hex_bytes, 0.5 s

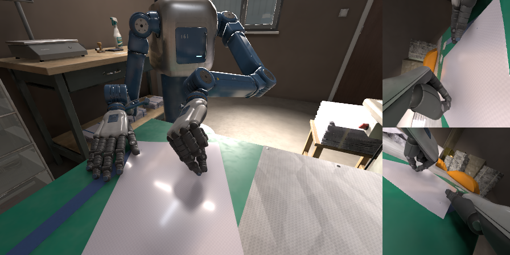R -232 418 482, 12 95 -28, 12 -30 -95, 42, tips 79 147 106, 38 203 138, 6 218 145, -25 206 138, -56 170 127. L 21 341 371, 38 78 -50, 65 16 74, 0, tips 16 -59 174, 24 -71 177, 9 -63 90, -15 -60 80, -31 -59 73. Camera 1062, 0 49 87, 100 0 0

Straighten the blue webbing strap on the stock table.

7FE7F28378117F17FCB228008008008008008008008008008008008008027D983F7E08357AC71A7FD8B4DE97D3A5A8A07BD5838C48018138AE8138318A37FD834897
